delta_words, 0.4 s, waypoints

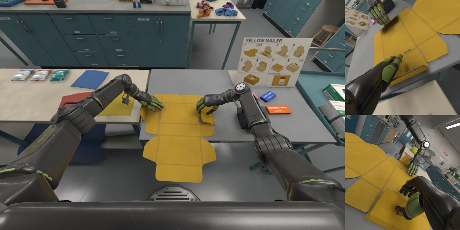R 179 590 446, -26 96 2, -96 -26 6, 37, tips 13 20 124, 21 72 125, 4 73 125, -12 73 121, -27 74 109. L -170 624 491, -18 98 -1, -98 -18 -11, 32, tips 55 -104 75, 27 -143 96, 5 -157 97, -18 -146 96, -40 -122 85. Base. Head 0 54. Camera 1429, 0 81 59, 100 0 0

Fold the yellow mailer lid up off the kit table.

R right 47 up 72 near 40 tipnear 1 cw 7 tipright 4 close 2t501502500m500500500r500500500l500500500 L left 3 down 8 near 3 tipnear 1 tipleft 4 close 15t500500500m496515516r500500501l500500500 B500500500
